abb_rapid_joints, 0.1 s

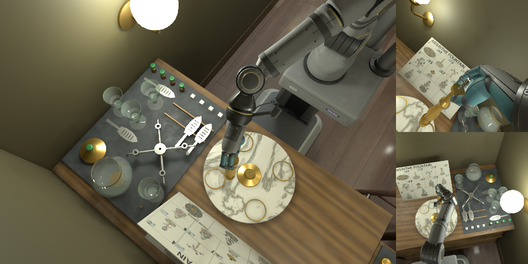R joints -1 16 -22 103 70 36 -72, 569 -55 320, 20 23 -95, 97 11 23, 23, tips 13 20 104, 20 57 105, 5 55 105. Torso joints 586. Base. Camera 770 -11 1044, -27 -21 -94, -61 79 0
MoveAbsJ [-1.1,16.2,-22.2,103.5,70.0,36.2,-72.0], vmax, fine, tool0;
g_MoveTo 23.4;
Set_thumb [13.2,20.0,104.3];
Set_index [20.4,56.6,105.1];
Set_middle [5.2,55.3,105.2];
Set_torso [586.0];
Set_base [0.0,0.0,0.0];

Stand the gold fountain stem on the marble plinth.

MoveAbsJ [-1.1,16.1,-22.3,103.4,69.8,36.3,-71.8], vmax, fine, tool0;
g_MoveTo 8.7;
Set_thumb [17.1,52.0,91.2];
Set_index [17.6,38.8,98.3];
Set_middle [5.2,41.2,98.2];
Set_base [0.0,0.2,0.0];
